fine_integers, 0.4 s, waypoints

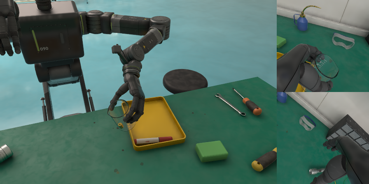R 524 -66 363, 0 0 -100, 100 0 0, 96, tips 15 -12 123, 21 106 124, 4 106 125, -13 107 122, -28 104 102. L 628 183 124, 31 -68 -67, -91 -42 0, 62, tips 14 -9 124, 21 -85 125, 4 -86 125, -12 -87 122, -28 -82 109. Camera 1157 54 588, -77 28 -57, 34 94 1
52387,-6583,36287,-22198,-22216,56,9600,1492,-1201,12307,2112,10562,12425,393,10631,12533,-1256,10666,12163,-2816,10434,10224,62821,18272,12413,21245,-13611,9501,6162,1445,-918,12393,2051,-8537,12521,388,-8623,12512,-1233,-8746,12179,-2766,-8244,10941

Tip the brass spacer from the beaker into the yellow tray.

52365,-6607,36280,-22206,-22212,41,9600,1492,-1200,12307,2112,10562,12425,393,10631,12533,-1256,10666,12164,-2816,10434,10224,62504,24534,12408,23697,-14670,6370,4703,1453,-3097,12110,2022,-7433,12449,415,-7784,12400,-1262,-8385,12174,-2756,-8217,10944
